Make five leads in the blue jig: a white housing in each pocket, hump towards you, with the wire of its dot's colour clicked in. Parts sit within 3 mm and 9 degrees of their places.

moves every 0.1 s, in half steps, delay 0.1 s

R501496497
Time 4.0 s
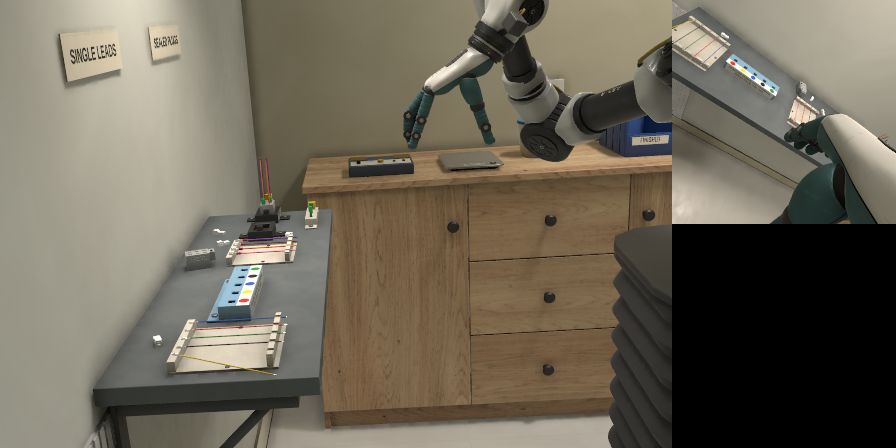C516 R545549533500600500400500509096t515488623i521606624m504606625r487607622l472604602e600554579

R499502489494500497500
R498510479483500493500
R494524460463502486500
R491538441442504477500
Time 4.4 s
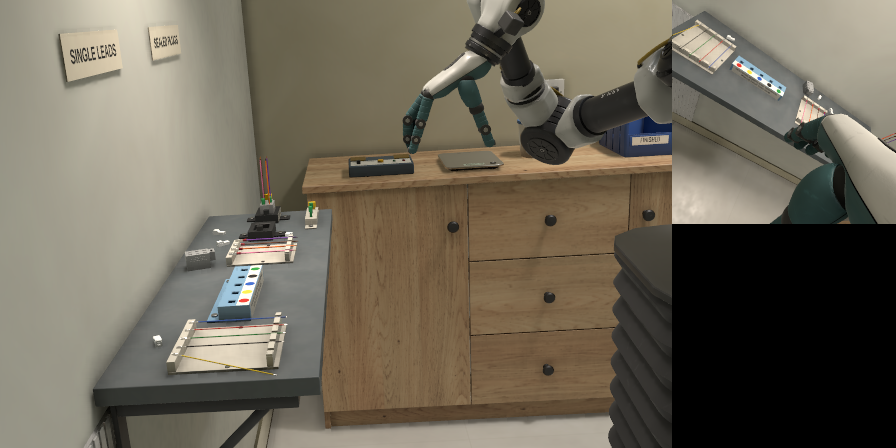C516 R545551529505599488401506509096t515488623i521606624m504606625r487607622l472604602e600557578

R487544430425508470500
R485542429413514465500
R483536439410522460500
R481528451411528457500
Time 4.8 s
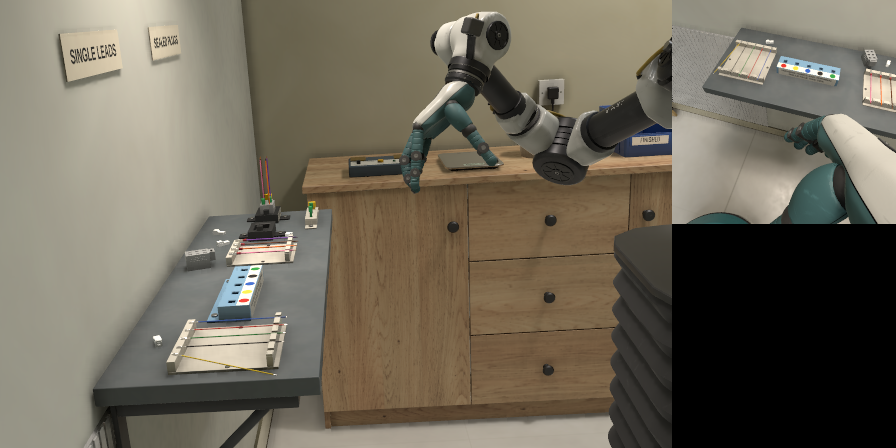C516 R543559514523574436406534506096t515488623i521606624m504606625r487607622l472604602e606567574

R476524468416534454500
R472524481418540453500
R467528497423542450500
R462534514424544448500
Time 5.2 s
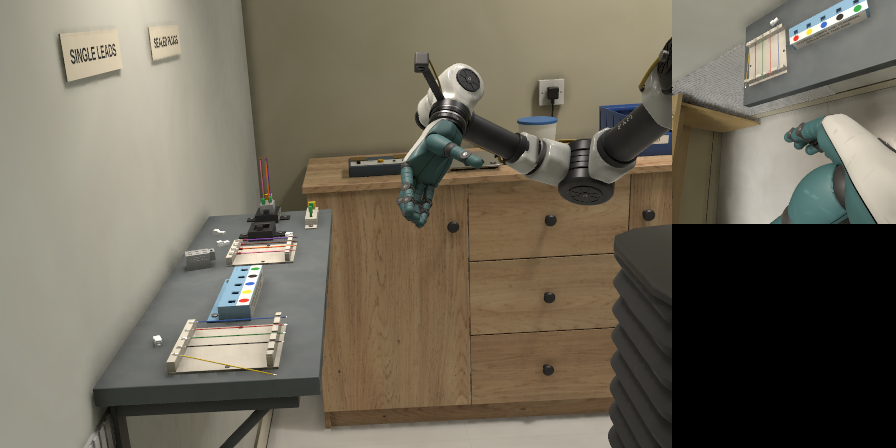C516 R537563508517520403423564500096t515488623i521606624m504606625r487607622l472604602e615576571

R460542531426548447500
R458552545429550445500
R463566558433552443500
R467580570436554444500
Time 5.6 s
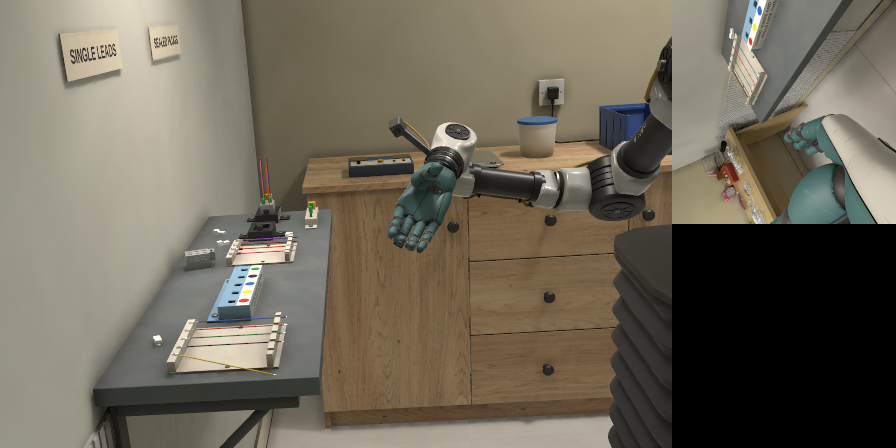C516 R527571517481471406450585483096t515488623i521606624m504606625r487607622l472604602e626583566

R476592579440556444500
R484602584444556446500
R494604582450552450500
R503600578456546456500
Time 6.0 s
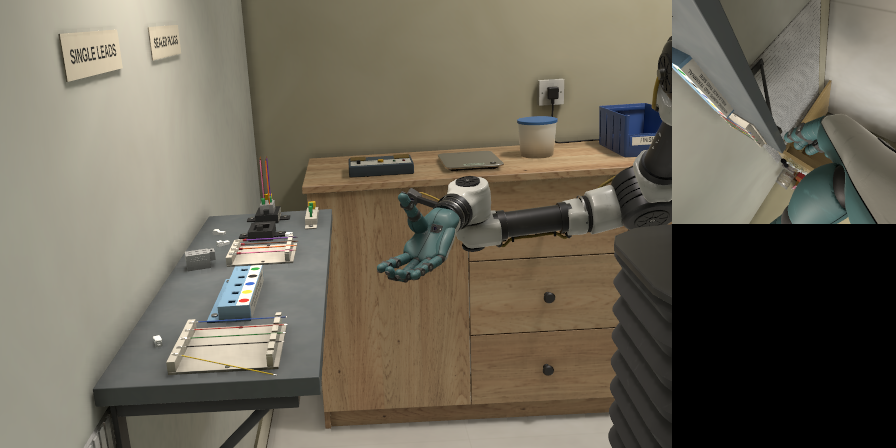C516 R521590535437455437473589463096t515488623i521606624m504606625r487607622l472604602e638586562

R509580563467536463500
R509554543478524476500
R505528522489514488500
hold
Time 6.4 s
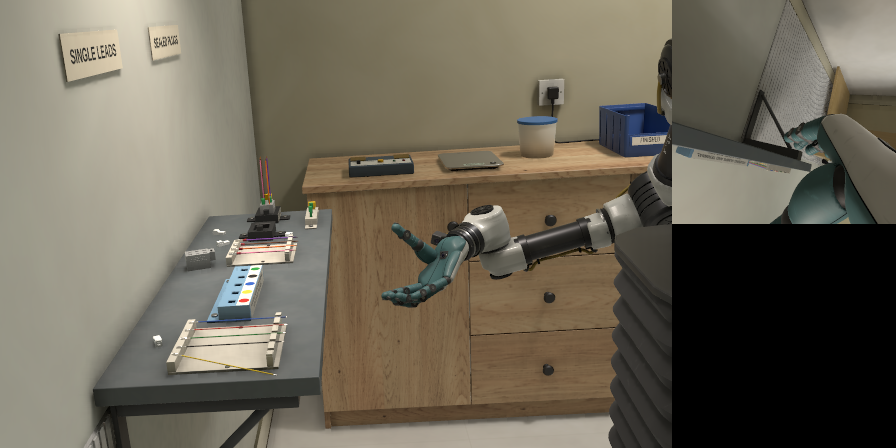C516 R522603546419459458482586452096t515488623i521606624m504606625r487607622l472604602e643587560

R500498500499502498500
R501496497
hold
hold
hold
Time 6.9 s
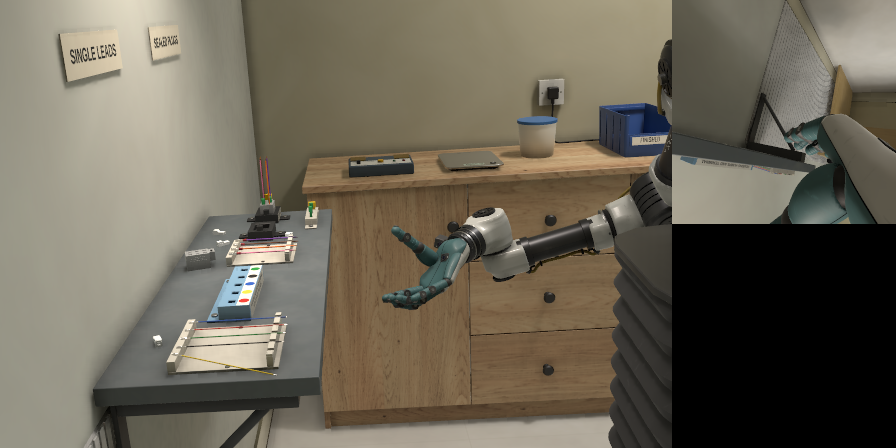C516 R522604546418459459482585451096t515488623i521606624m504606625r487607622l472604602e643587560

R500494496
hold
R500494496
hold
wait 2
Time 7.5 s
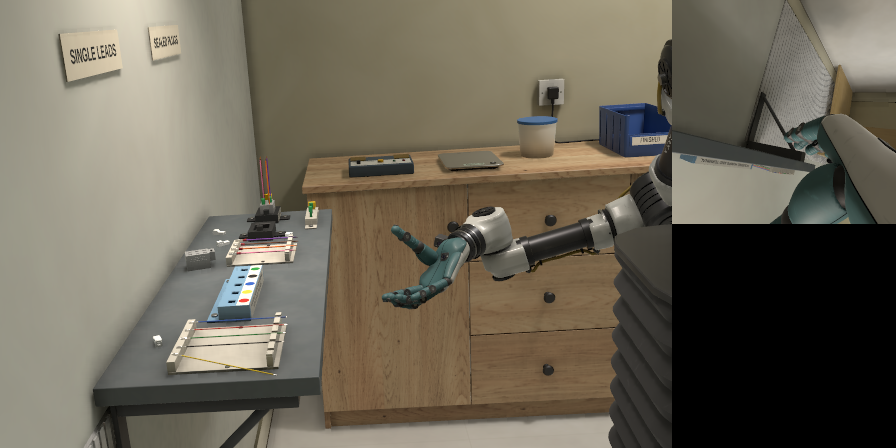C516 R522603546418459459482585451096t515488623i521606624m504606625r487607622l472604602e643587560

hold
R499498503503502501500
R494500510503508501500
R488502520504514500500
R484504529506520499500
R481504540508524498500
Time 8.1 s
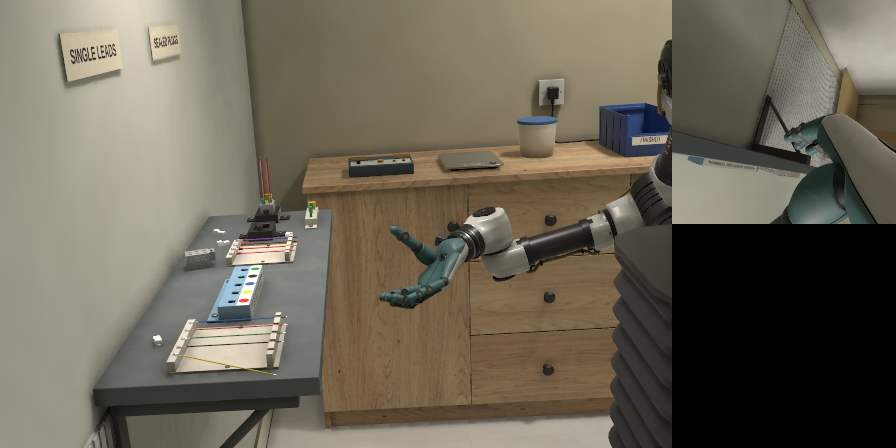C516 R520604549416460464479586454096t515488623i521606624m504606625r487607622l472604602e643587560

R479506550508530498500
R478506560510536497500
R481506569511540499500
R484506579512544498500
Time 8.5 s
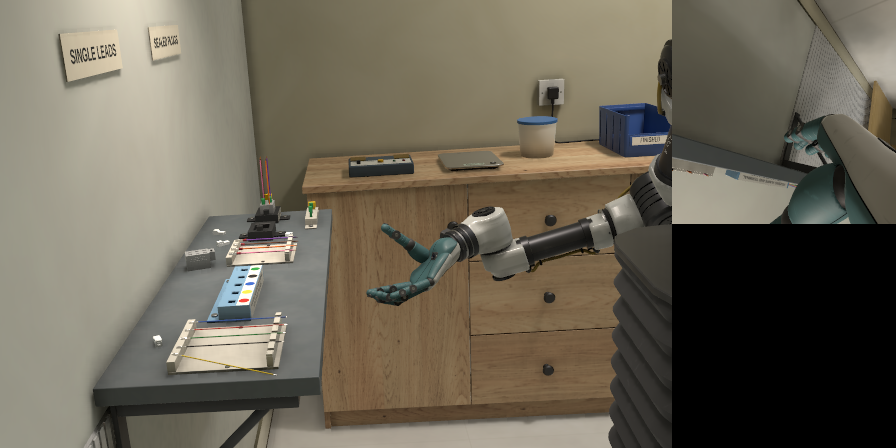C516 R516606560409463480471589465096t515488623i521606624m504606625r487607622l472604602e643587561

R489506585514548497500
R496502590514552497500
R505500595515554499500
R515498596515554499500
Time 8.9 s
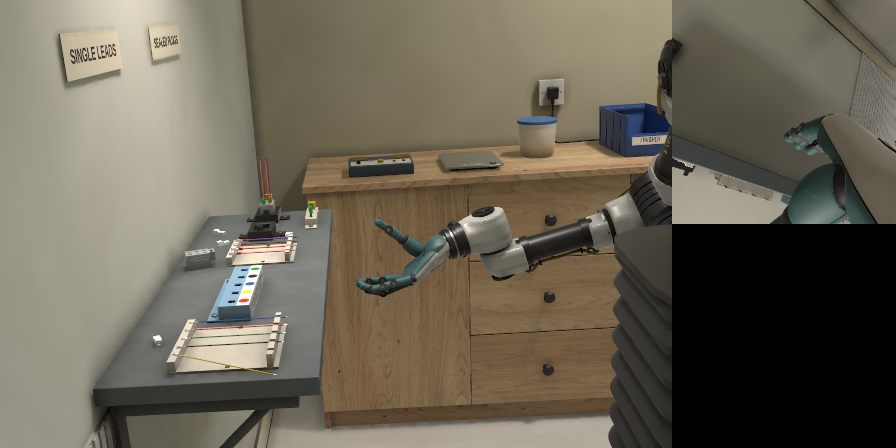C516 R514607579407465507464592485096t515488623i521606624m504606625r487607622l472604602e643587561

R524496596516556496500
R533494591516556496500
R540492587516554496500
R546488582514552497500
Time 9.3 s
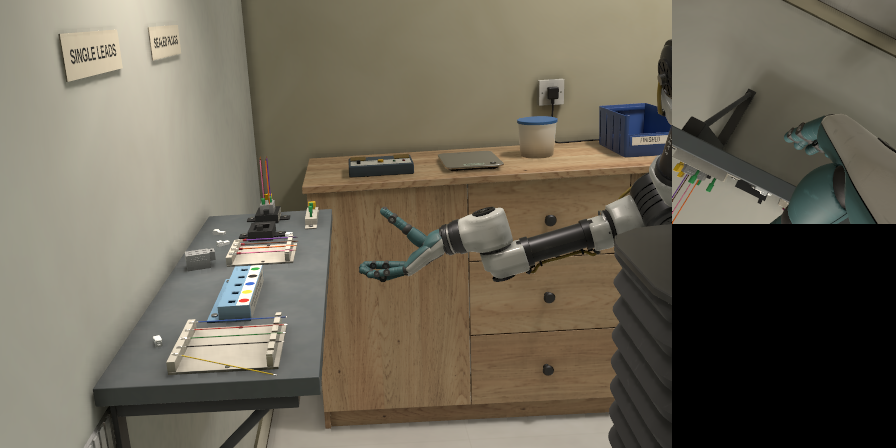C516 R519607599414465537465593508096t515488623i521606624m504606625r487607622l472604602e643587560

R550486573512550498500
R554486562512546498500
R553486553512542498500
R550484543512538498500
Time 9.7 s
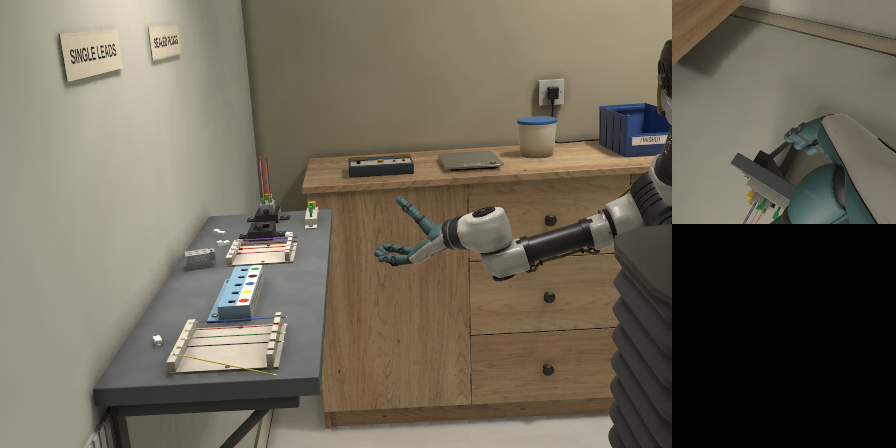C516 R530605615429462559473592527096t515488623i521606624m504606625r487607622l472604602e643587561

R544486535511534499500
R539486527507528501500
R531488520504522500500
R523490513504516500500
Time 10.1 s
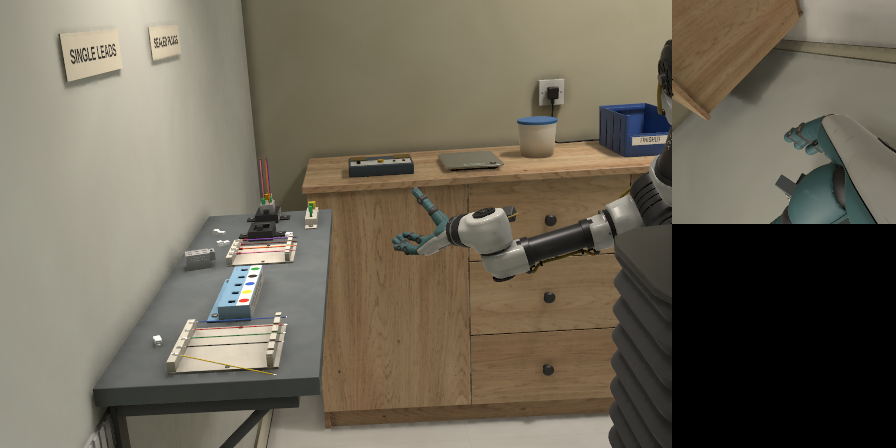C516 R539603622442458570481591538096t515488623i521606624m504606625r487607622l472604602e643587561

R514494506
R507496501502504499500
hold
hold
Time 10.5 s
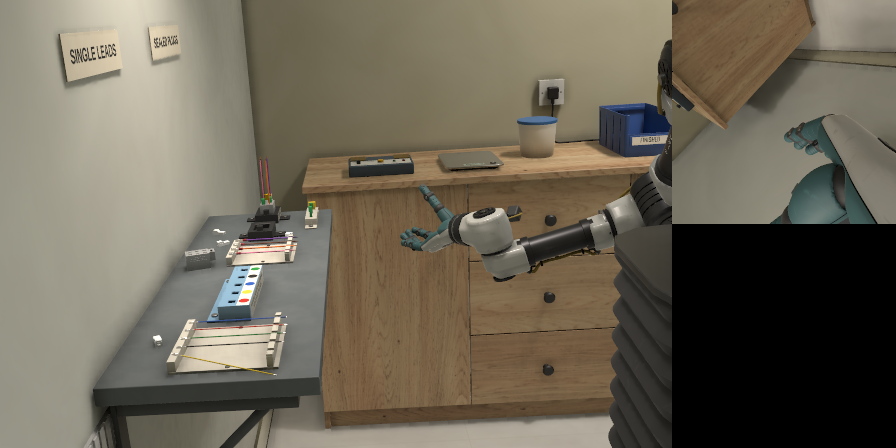C516 R542602624446458573484590540096t515488623i521606624m504606625r487607622l472604602e643587560

hold
R491494491494502510500
R481492481484506520500
R465486464471514538500
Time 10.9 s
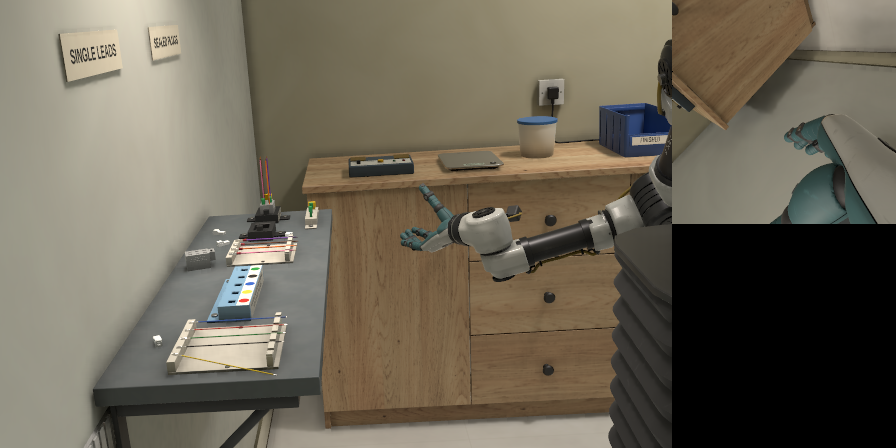C516 R541602623449458574481590538096t515488623i521606624m504606625r487607622l472604602e641589559

R450480450458520552500
R435474437446524565500
R427470428439526569500
R422468422434528572500
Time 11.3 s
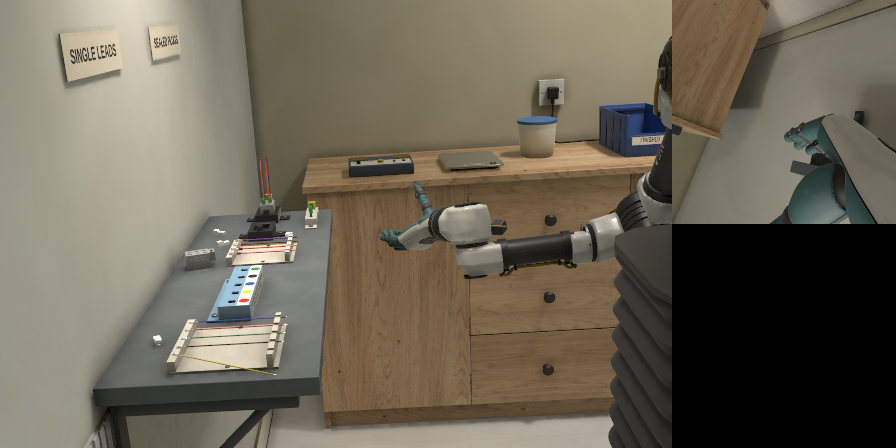C516 R531599614474469591451586515096t515488623i521606624m504606625r487607622l472604602e626598546

R421464416432528568500
R417460408428530564500
R416458402427528558500
R416458395424528550500
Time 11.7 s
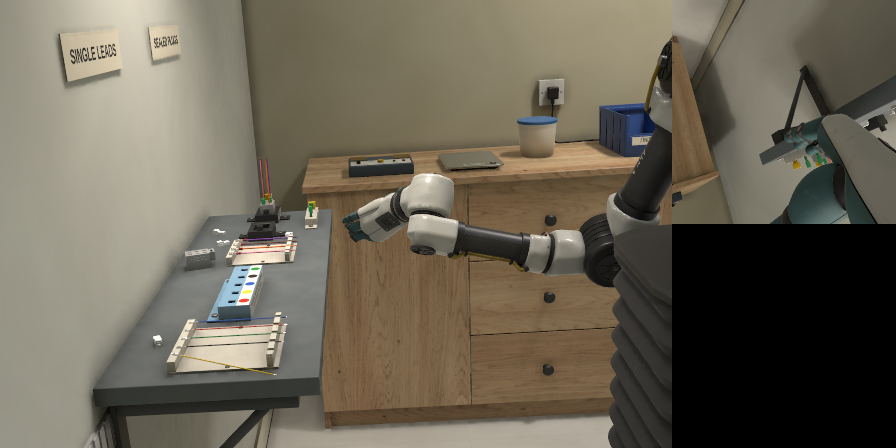C516 R516594597500510599418557494096t515488623i521606624m504606625r487607622l472604602e602599532

R418458390424526541500
R420458384426522531500
R425460381431518523500
R434462386436514516500
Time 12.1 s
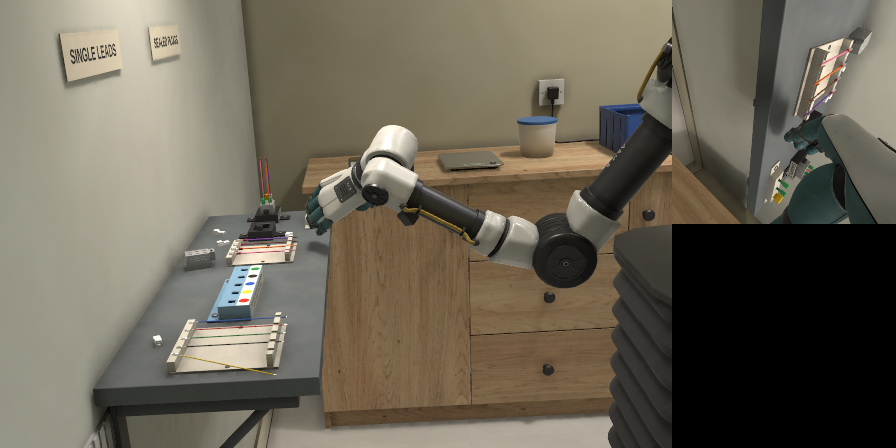C516 R499589575507559581405528487096t515488623i521606624m504606625r487607622l472604602e580590520

R444464396444510510500
R461470423460506506500
R475480450474502503500
R489490476
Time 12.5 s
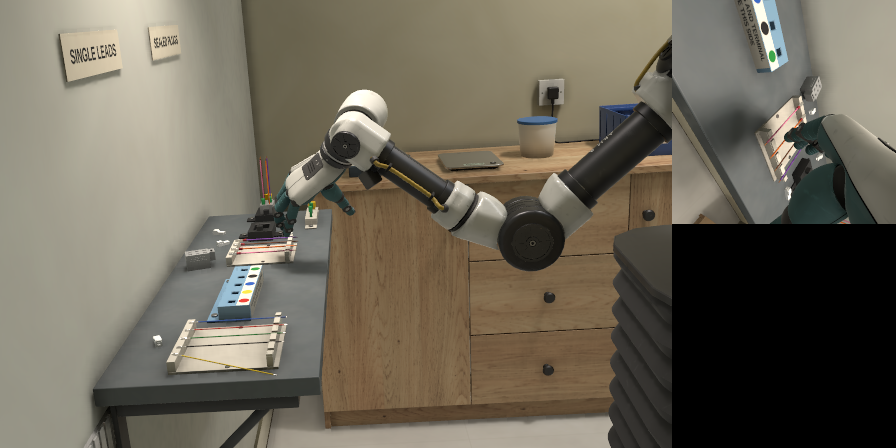C516 R489584555507583556403518486096t515488623i521606624m504606625r487607622l472604602e570581514

R498494492
hold
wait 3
R504496498
hold
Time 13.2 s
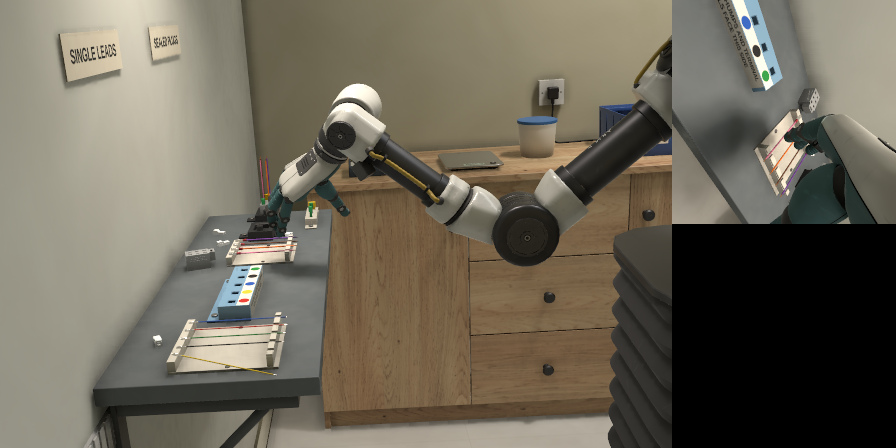C516 R488583553507584553403517485096t515488623i521606624m504606625r487607622l472604602e569581514

hold
hold
B502499505
B508496518
B515493536
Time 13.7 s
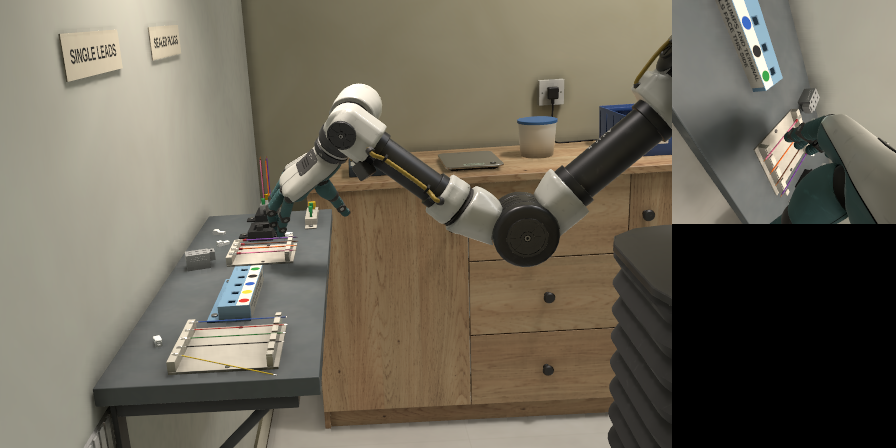C516 R487583552506584553403517484096t515488623i521606624m504606625r487607622l472604602e567581513

B522491551
B525490558
B525489558
B521490550
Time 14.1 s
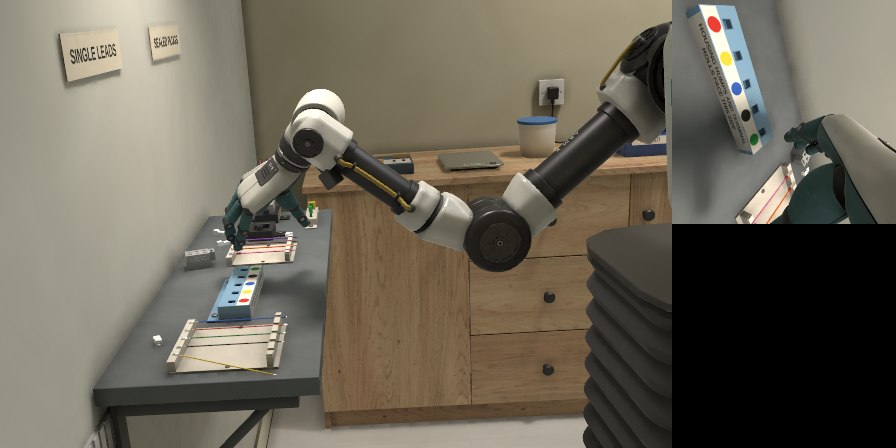C516 R465584533498584553406517469096t515488623i521606624m504606625r487607622l472604602e550581506

B514494534
B506498515
R510492498
hold
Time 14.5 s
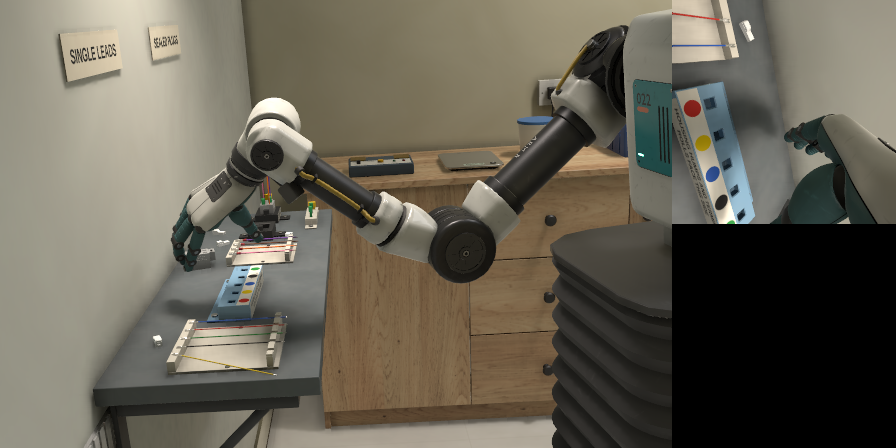C516 R455583521493584553409517461096t515488623i521606624m504606625r487607622l472604602e544581502

hold
hold
hold
hold
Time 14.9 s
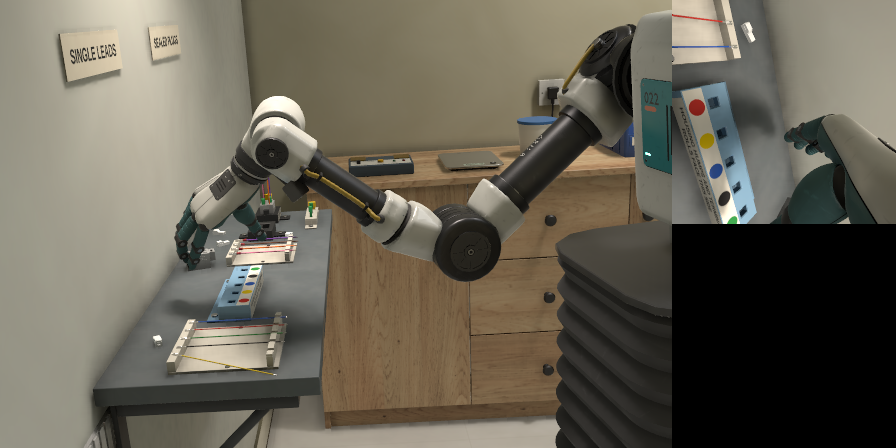C516 R455584521493584553409517462096t515488623i521606624m504606625r487607622l472604602e544581503

hold
hold
hold
hold
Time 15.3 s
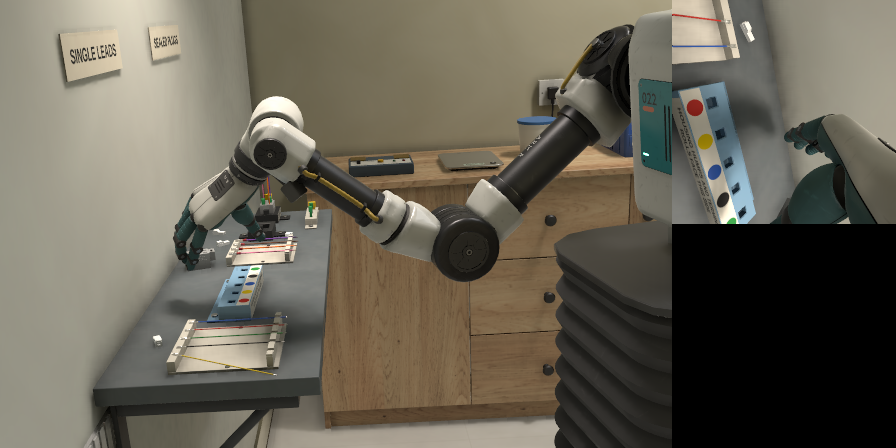C516 R455583521493584553409517462096t515488623i521606624m504606625r487607622l472604602e544581503

hold
Ri499500500m500495500r500499500
Ri497500500m500471496r500482501l500495503
Ri496500500m501447477r501452490l503467506
Ri495500500m502449460r502438461l507440489
Rm502471456r502458450l507444459
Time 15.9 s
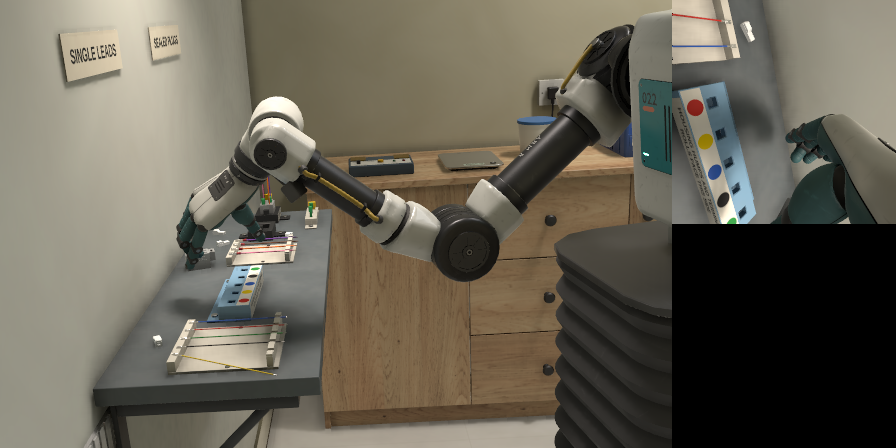C516 R455583521493584553409517462080t515488623i518605624m505562611r488569617l474581609e544581503

Rm501490473r501485463l502473455
Rr501499482l501495474
Rm500499497l500501493
Rt500503501i500494502r500500495l501501495
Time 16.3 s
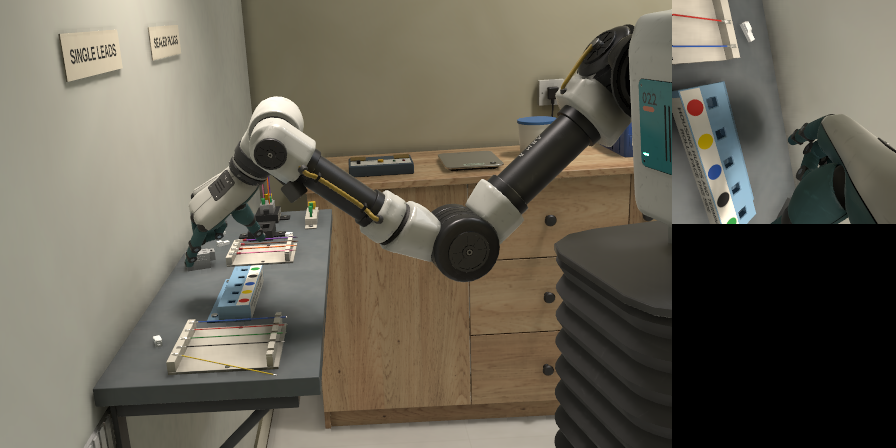C516 R455583521493584553409517462072t515488623i515605624m506543575r490540569l478538564e544581503

R501496496t500512502i500483502
R500496490498500500500t500511501
R498496482494500501500t500512500i500490500
R496496474492500500500t500509499i500491499
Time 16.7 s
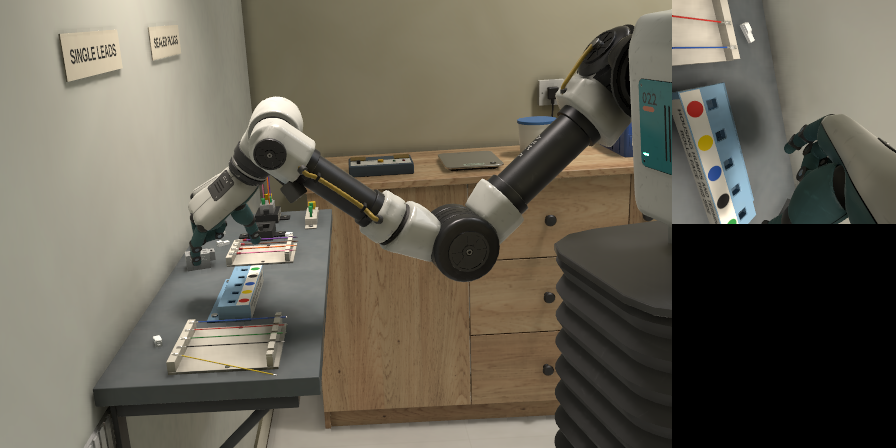C516 R455583520493585552409517461052t515499625i515589626m506543574r490540566l479539559e543580502

R494496467490502500500t500511500i500490500
R493496463490502500500t500513500i500489500
R492498461490502500500t500512500i500488500
R490498461488500501500t500510500i500487500
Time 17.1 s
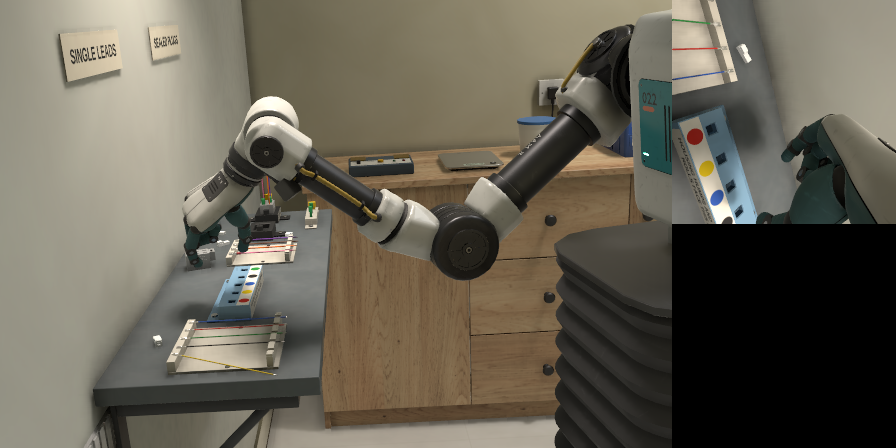C516 R453584514494588547409514461032t515513624i515577626m506543574r490540566l479539559e542579499

R490498461488500501500t500509500i500487500
R490496461488500503500t500509500i500494500
R492496461490502500500t500510500i500495500
R494498460490502500500t500501500i501495499
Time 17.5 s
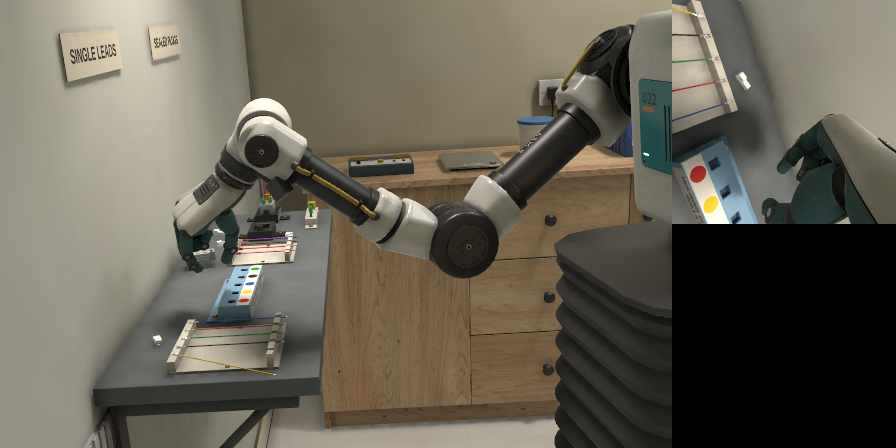C516 R451584506493592539409510461014t515525625i515564626m506543574r490540566l479539559e542577496

R494496460490502500500t501512497i503483495m500500498r500500498l500500499
R493496463490500500500t500503500i500498500m500501500r500500501l500499500
R492496461488500501500t501511497i501492497m500500499r500500499l500500499
R494496460488500501500t499498501i498508502m500500501r500500501l500500501
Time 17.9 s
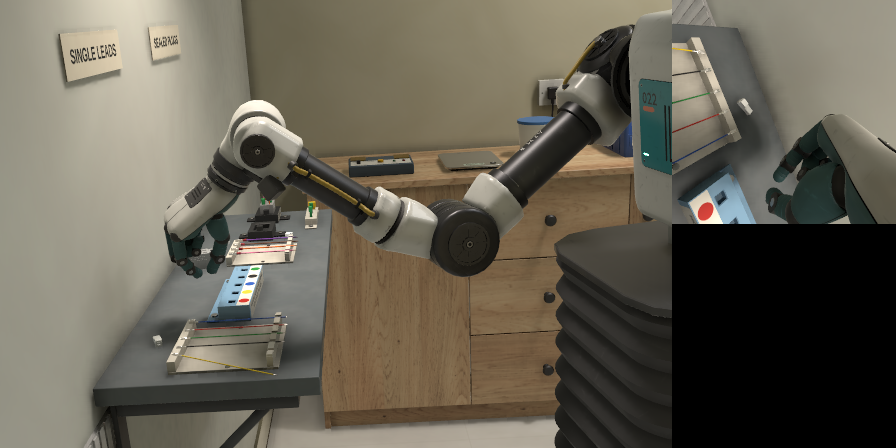C516 R449584498494594533408508461001t516533624i517555624m506544574r490540565l479539559e541575492

R494496460490502500500t499498501
R494496460490502500500
R494496460490500500500
R494496460490500500500
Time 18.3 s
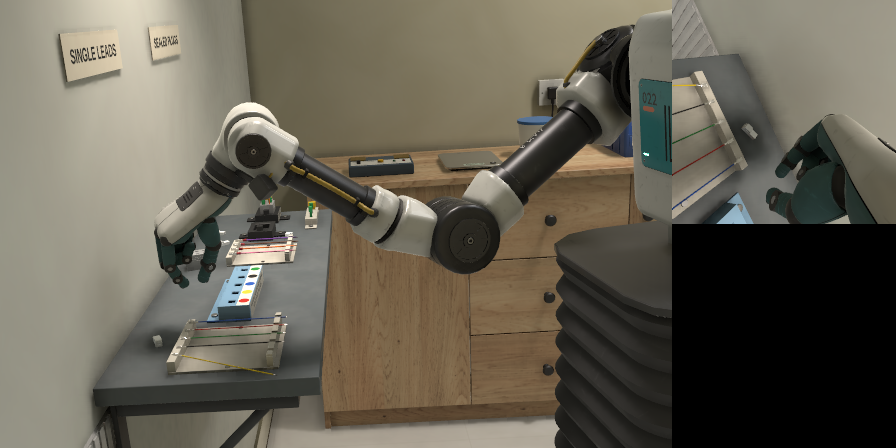C516 R447584490494596526408504461005t515532624i516560625m506544574r490540566l478539560e541573489

R495496462490500500500i500501500
R495496462490502500500
R492498469490502500500
R490500476
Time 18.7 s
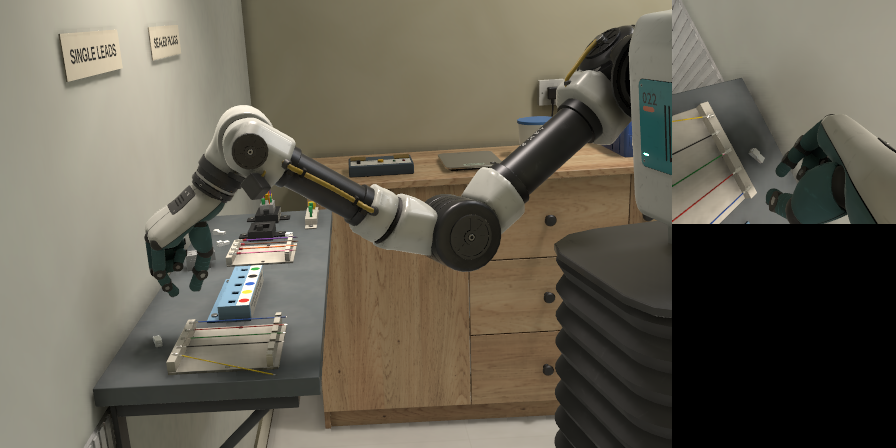C516 R446584483494598519408502462005t515532624i516561625m506544574r490540566l478539560e540571487

R490504486496500501500
R492508492
R493510498
R494510500
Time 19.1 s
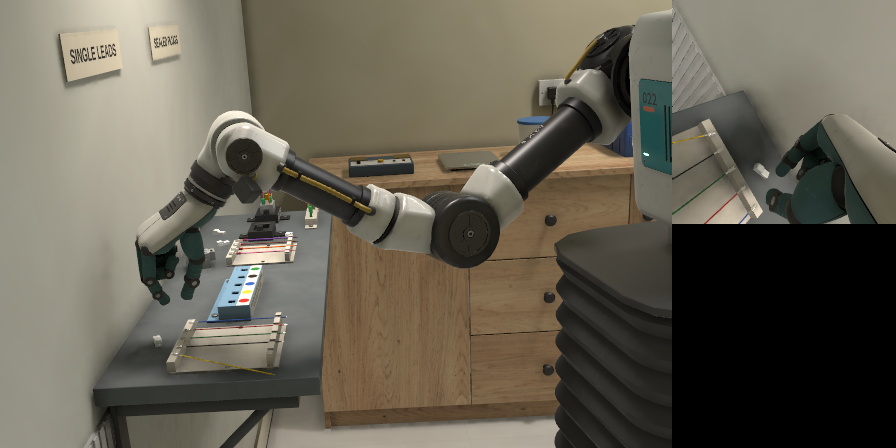C516 R443586480494598516408501462005t515532624i516561625m506544574r490540566l478539560e539570487

R494508500
R494508500
R496506499
R498502499
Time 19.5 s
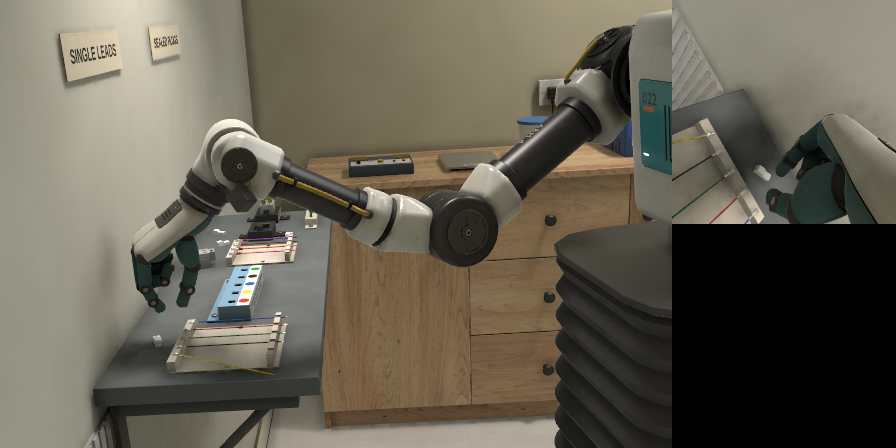C516 R442588480494598517408501462005t515532624i516561625m506544574r490540566l478539560e539570487

hold
R501498498
hold
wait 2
R497504497
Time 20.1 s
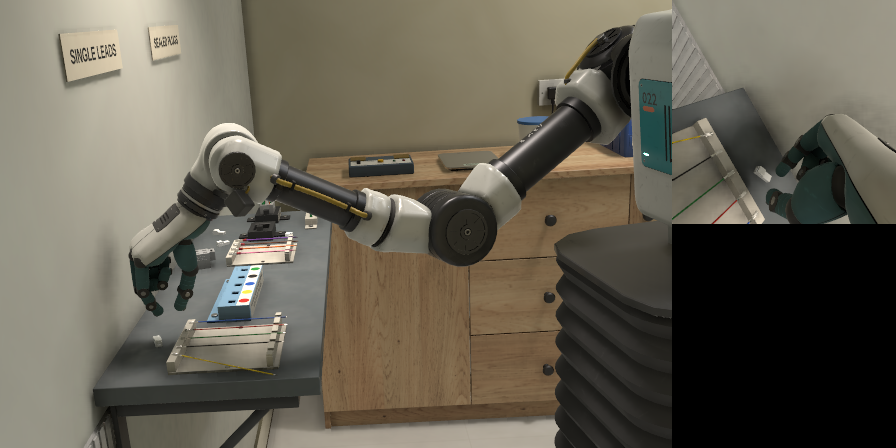C516 R441589480494598516408501462005t515532624i516561625m506544574r490540566l478539560e539570487

R492512494
R485524491498502500500
R481530490
R484534492
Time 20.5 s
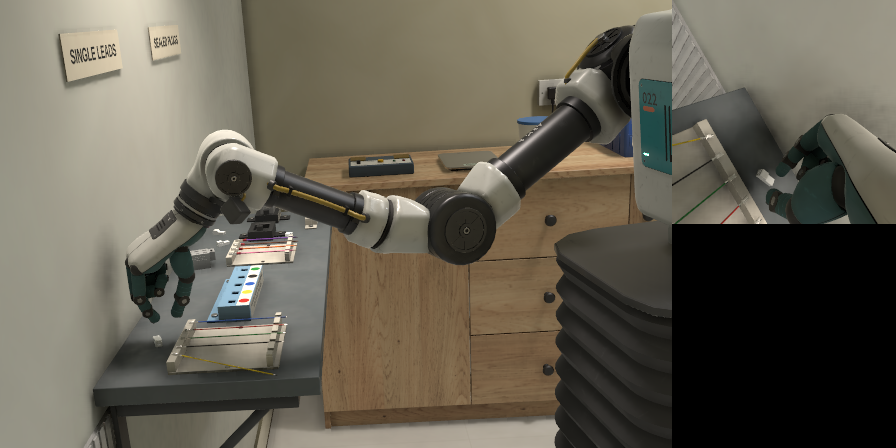C516 R439593479494599516407500462005t515532624i516561625m506544574r490540566l478539560e538569488

R490530494500500502500
R497522497
R501512498
hold
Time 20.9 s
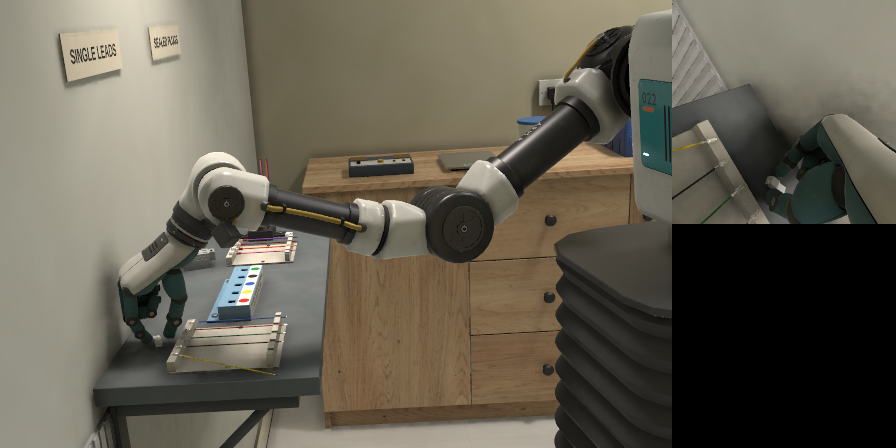C516 R437599478493599516407500462005t515532624i516561625m506544574r490540566l478539560e538569488

hold
hold
Rt500505500i500496500
hold
Rt500505500i500495500
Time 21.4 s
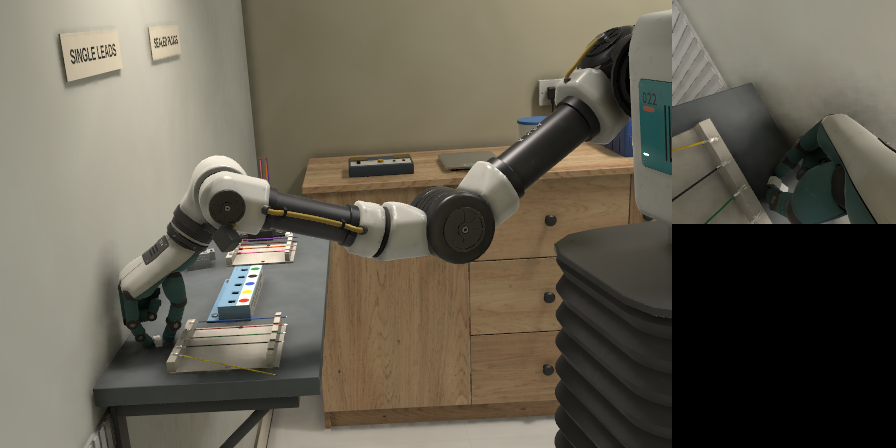C516 R437599478493599516407500462001t515535624i516559625m506543574r490540566l478539560e538569488

Rt500505500i500495500
Rt500502499i500498499
Rt501506498i501494498m500500498r500500498l501500498
Rm500500497r500500497
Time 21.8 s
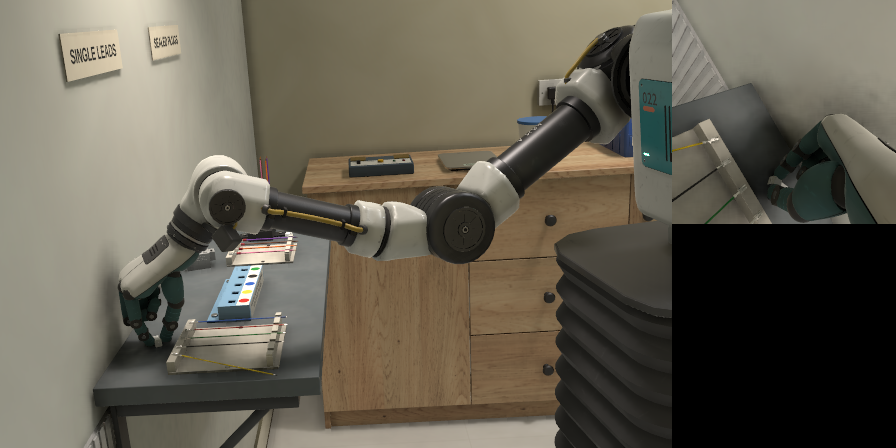C516 R437599478493599516407500462000t515537624i516557626m506544574r490540565l479539559e538569488

Rt501506498i501494498m500500497r500500497l501500497
R502496500m500500497r500500497
R502490500m500500497r500500497l500500498
R510480506m500500497l500500498
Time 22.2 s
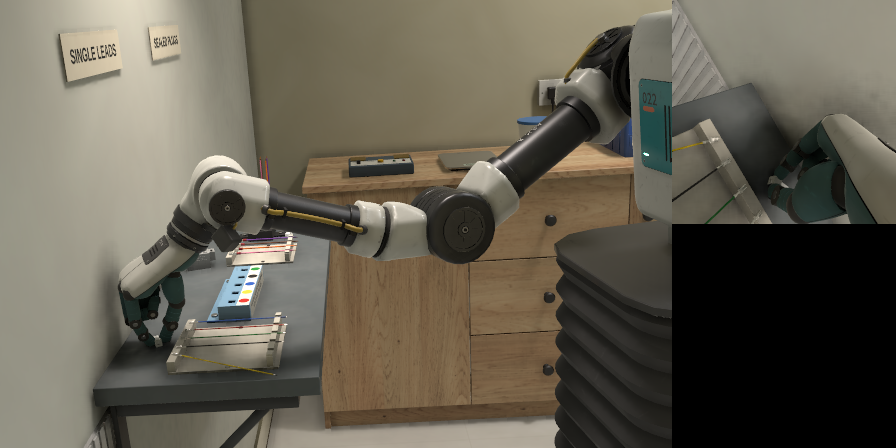C516 R437599478493599516407500462000t515537624i516557625m506544570r490540562l479539556e538569488

R523466517499502502500
R548458534499504502500t501505499i501495499m500500498r500501499l500501498
R573456552497506503500i501496499l500501499
R596462565499506502500
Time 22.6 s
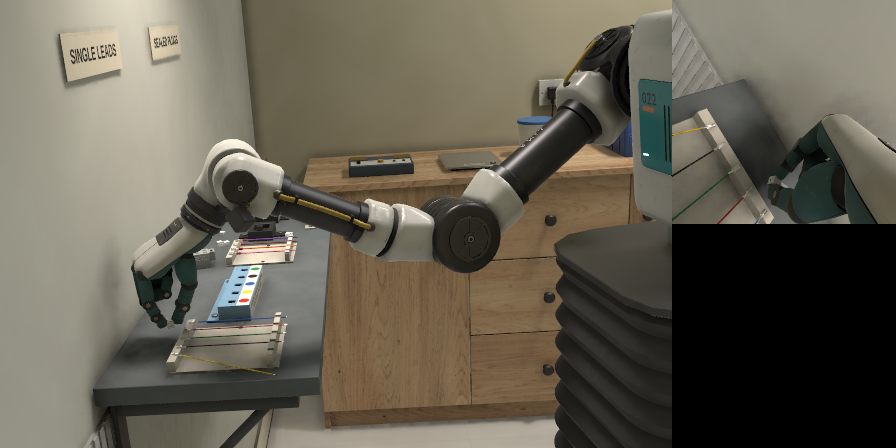C516 R445592484492599515406498465000t515537624i516557626m506544567r490541560l478540554e543576490

R614476570499506502500
R625492570500506500500i500495498
R626508566501504498500i500494498r500501500
R615520558503500495500t501506498
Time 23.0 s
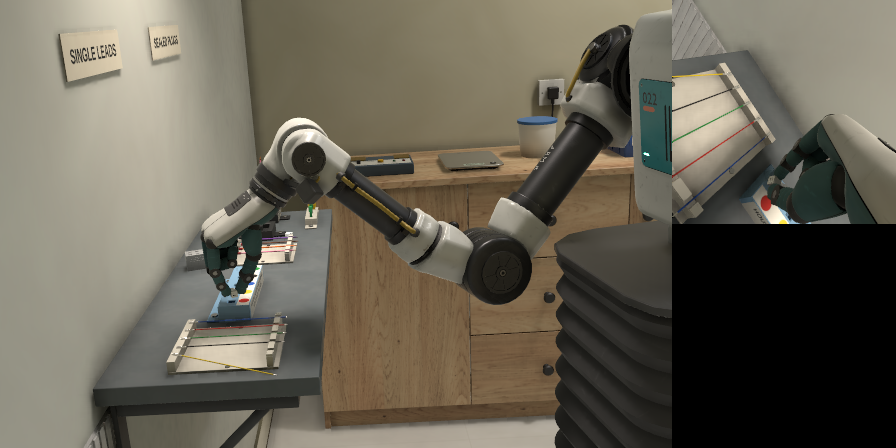C516 R467590498491599514405496468000t515537624i516557625m506544567r490541560l478540554e556591496

R598532546503498495500r500501499
R572536532503500495500t500506498i501494498m500500499
R544532518503500495500
R520522507t500504499i501495499
